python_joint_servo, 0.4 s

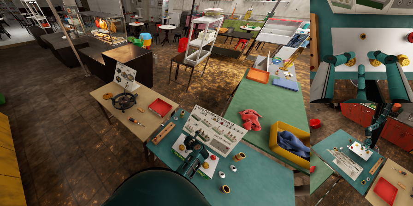R joints 44 7 91 41 -69 102, 441 -246 162, 23 -18 -96, -90 -41 -14, 37, tips 0 -27 152, 23 13 153, -23 13 153. Torso joints 835. Base. Camera 110 4 971, 69 4 -72, 6 -100 0
arm.servo_j([0.764, 0.120, 1.583, 0.721, -1.200, 1.775])
arm.gripper.move(0.037)
arm.move_thumb(0.000, -0.027, 0.152)
arm.move_index(0.023, 0.013, 0.153)
arm.move_middle(-0.023, 0.013, 0.153)
torso.move(0.835)
base.move(0.000, 0.000, 0.000)

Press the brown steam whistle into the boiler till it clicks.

arm.servo_j([0.549, 0.068, 1.643, 0.736, -1.221, 1.756])
arm.move_index(0.024, 0.013, 0.153)
arm.move_middle(-0.024, 0.013, 0.153)
